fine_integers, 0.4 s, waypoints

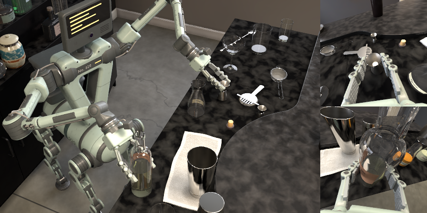R 780 -275 116, 81 2 -58, 2 -100 0, 67. L 651 305 88, 81 21 -54, 25 -97 0, 42. Camera 1415 -815 1119, -54 53 -66, 70 71 0
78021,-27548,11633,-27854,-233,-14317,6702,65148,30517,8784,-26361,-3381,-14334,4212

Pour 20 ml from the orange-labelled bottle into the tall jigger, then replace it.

77820,-27430,15248,-27799,-237,-14425,5749,65070,30558,11837,-26344,-3398,-14360,3255
